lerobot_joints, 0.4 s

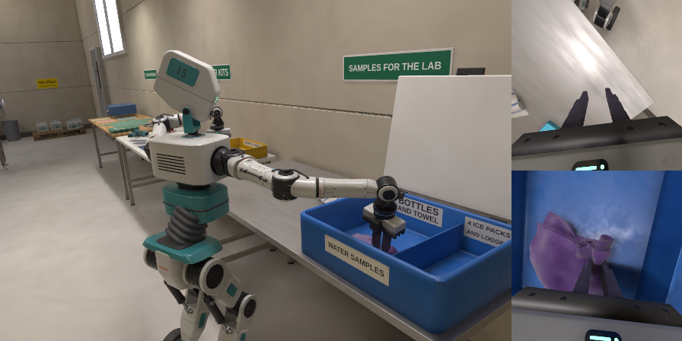R joints 97 112 -97 52 -79 89 -40, 132 -773 50, 20 13 -97, -34 -92 -19, 22. L joints 111 47 -99 90 -76 96 -102, 493 266 182, 0 0 -100, -57 82 0, 42. Torso joints 301. Base. Camera -962 -1156 687, 75 60 -28, 61 -79 -7
{"right_j1.pos": 97.4, "right_j2.pos": 112.4, "right_j3.pos": -96.7, "right_j4.pos": 51.7, "right_j5.pos": -78.8, "right_j6.pos": 89.3, "right_j7.pos": -40.0, "right_grip.pos": 17, "left_j1.pos": 111.2, "left_j2.pos": 46.9, "left_j3.pos": -99.5, "left_j4.pos": 90.3, "left_j5.pos": -75.6, "left_j6.pos": 96.1, "left_j7.pos": -102.4, "left_grip.pos": 33, "t1.pos": 300.7, "forward.pos": 0.0, "left.pos": 0.0, "turn_left.pos": 0.0}

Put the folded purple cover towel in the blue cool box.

{"right_j1.pos": 96.9, "right_j2.pos": 112.0, "right_j3.pos": -95.7, "right_j4.pos": 51.0, "right_j5.pos": -78.9, "right_j6.pos": 90.0, "right_j7.pos": -40.2, "right_grip.pos": 8, "left_j1.pos": 111.2, "left_j2.pos": 46.9, "left_j3.pos": -99.5, "left_j4.pos": 90.3, "left_j5.pos": -75.6, "left_j6.pos": 96.1, "left_j7.pos": -102.4, "left_grip.pos": 33, "t1.pos": 300.6, "forward.pos": 0.0, "left.pos": -0.1, "turn_left.pos": 0.0}
